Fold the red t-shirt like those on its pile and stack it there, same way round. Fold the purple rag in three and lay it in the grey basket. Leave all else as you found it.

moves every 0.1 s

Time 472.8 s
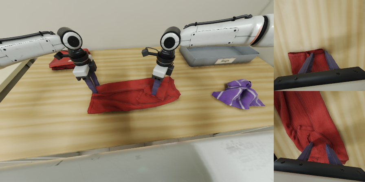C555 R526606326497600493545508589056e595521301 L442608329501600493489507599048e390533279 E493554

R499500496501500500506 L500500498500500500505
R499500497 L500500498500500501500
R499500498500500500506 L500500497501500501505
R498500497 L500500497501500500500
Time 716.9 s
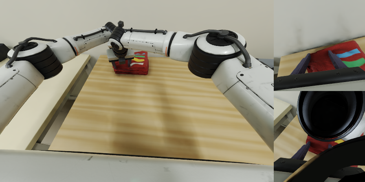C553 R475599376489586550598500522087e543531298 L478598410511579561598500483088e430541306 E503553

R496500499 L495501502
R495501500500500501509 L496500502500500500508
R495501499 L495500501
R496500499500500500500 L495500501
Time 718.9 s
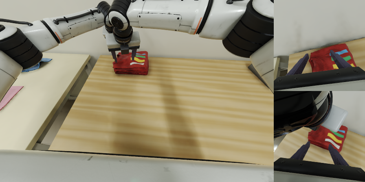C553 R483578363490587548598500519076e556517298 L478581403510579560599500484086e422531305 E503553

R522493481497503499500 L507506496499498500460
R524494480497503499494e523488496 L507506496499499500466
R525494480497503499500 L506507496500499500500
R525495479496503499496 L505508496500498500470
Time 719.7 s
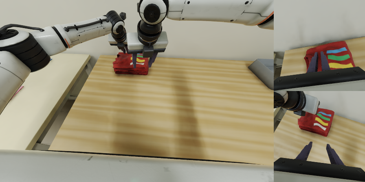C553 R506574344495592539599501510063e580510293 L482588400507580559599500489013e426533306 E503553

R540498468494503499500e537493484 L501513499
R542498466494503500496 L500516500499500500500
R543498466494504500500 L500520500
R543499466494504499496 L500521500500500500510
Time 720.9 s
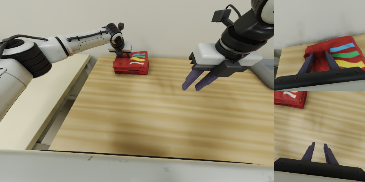C553 R552572306500599516600501494040e620513265 L478598400507581559599500489059e423538305 E503553

R505500496 L494500501
R501500498499501499500 L494500500499500500510
L495500500
L495500501500500500509
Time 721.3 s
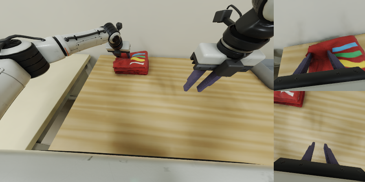C553 R553572306501599514600500493040e620513265 L476598400507581558599499489079e422538305 E503553

R500500501 L494500501
L495501501500500501509
L495501501
L495500500500500500510
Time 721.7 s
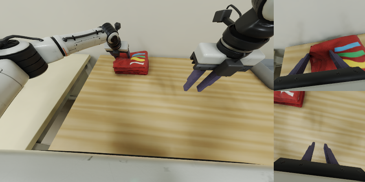C553 R553572306501599514600500493040e620513265 L473598401506581558599500490097e421538305 E503553

L494500500
L495500501
hold
L499499500
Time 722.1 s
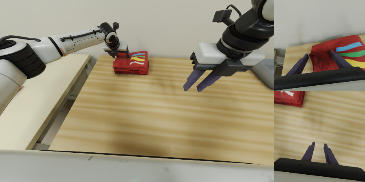C553 R553572306501599514600500493040e620513265 L472598401506581558599500490098e419538304 E503553

L500491500
L501482499
L509477492e499485501
L517477485
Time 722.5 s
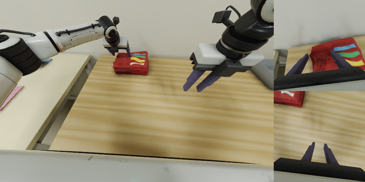C553 R553572306501599514600500493040e620513265 L474591399506581559599500490098e419536304 E503553

L518475485
L514476488
L508484494
hold
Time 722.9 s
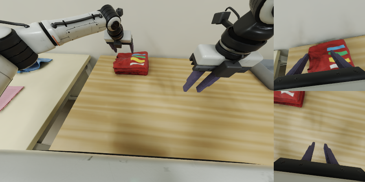C553 R553573306501599514600500493040e620513265 L479583394506581558599500490098e420531304 E503553

L500500500
L500500500
L503500500501500500487
L517499499502500500500
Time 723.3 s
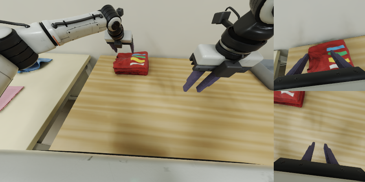C553 R553572306501599514600500493040e620513265 L480583394506580559599500490098e420531304 E503553

L532499497504499500474
L538498496505499500500
L536498496505499499461
L530499497505499499500e520497502
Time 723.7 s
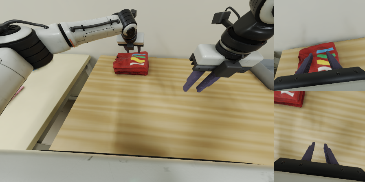C553 R553572306501599514600500493040e620513265 L496582393506576565600500491059e429531306 E503553

L525499498505499500486e517499501
L519498499505499500500e511500500
L512500499505499499500
L505505500
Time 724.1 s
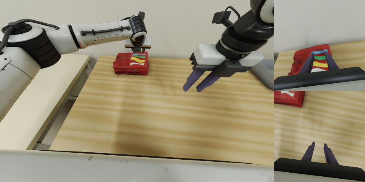C553 R553572306501599514600500493040e620513265 L503582392505571570600500493046e435530307 E503553

L502511500
L500517500
L500523500
L500526500
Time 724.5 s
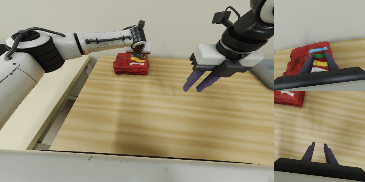C553 R553572306501599514600500493040e620513265 L503590392505571570600500493046e435534307 E503553

L500524500
L500519500
L500513500
L499508500
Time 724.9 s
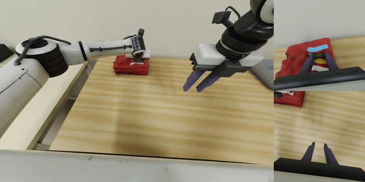C553 R553572306501599514600500493040e620513265 L503597392505571571600500492046e436539307 E503553

L499504500
hold
hold
L499499499
L499494498
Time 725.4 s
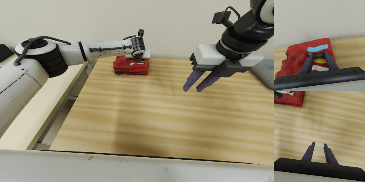C553 R553572306501599514600500493040e620513265 L503597392505571571600500493046e436539307 E503553

L499488497
L500481496
L500475494
L499470493
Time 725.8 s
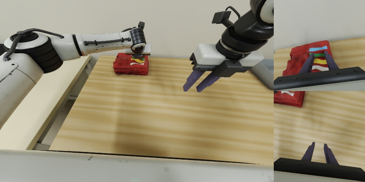C553 R553572306501599514600500493040e620513265 L503588390505571570600500492046e434535307 E503553

L499466493
L500466492e498479499
L500479495
L499493499
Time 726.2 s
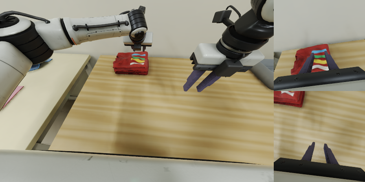C553 R553572306501599514600500493040e620513265 L503576387505571570600500493046e432527306 E503553

hold
hold
L495494491497498500500
L488488482493496500500
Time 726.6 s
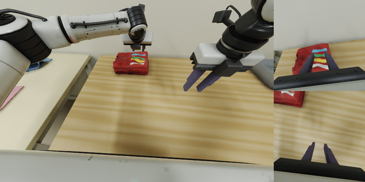C553 R553572306501599514600500493040e620513265 L501574385504573568600500495046e431526306 E503553

L485485479491495500500
L486487479491495500500
L486488479491496500500
L485490478491496500500
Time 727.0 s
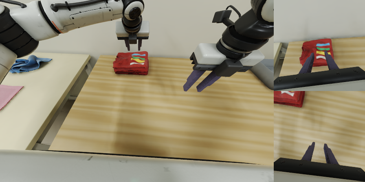C553 R553572306501599514600500493040e620513265 L495569375500582558600499501046e427522305 E503553

L484493476491495501500
L484495476492494500500
L485498475492492499500
L484500475492490498500
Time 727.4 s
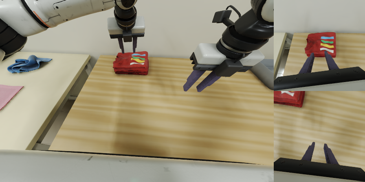C553 R553572306501599514600500493040e620513265 L489567366496587549599499510046e423519304 E503553

L483500474493489497500
L483500474493488497497e487497496
L483500473493488497500e487495495
L483500472493488497500
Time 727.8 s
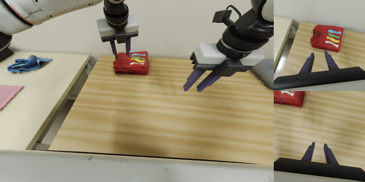C553 R553572306501599514600500493040e620513265 L480567353492592537595496530046e417518302 E503553

L483500471493488497500
L483500471493488497500
L483501471493489497500e484496493
L482501470492489498500e482490490
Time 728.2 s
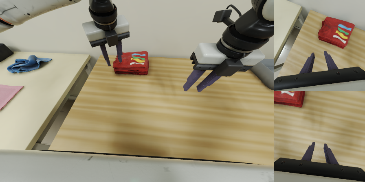C553 R553572306501599514600500493040e620513265 L472567340491596527588495547043e410518299 E503553

L482500469492488497500e483492490
L482500468493488497500e482497490
L482500467493488497497e480493487
L482500467493488497500e479492485
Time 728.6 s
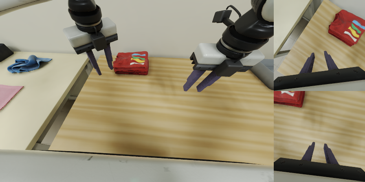C553 R553572306501599514600500493040e620513265 L464567325492599515578497563043e401515294 E503553

L481500467493488497500e479497485
L482501468493490497500e480502486
L489500480495494499500
hold
